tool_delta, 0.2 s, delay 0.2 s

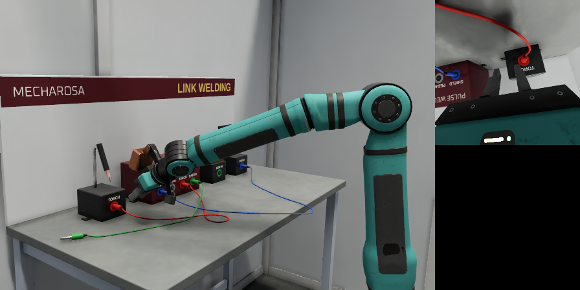R -242 376 1214, -63 63 45, -58 0 -82, 31. Base. Camera 452, 0 17 99, 100 -2 0

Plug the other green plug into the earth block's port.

R502616502499499500500 B500500500
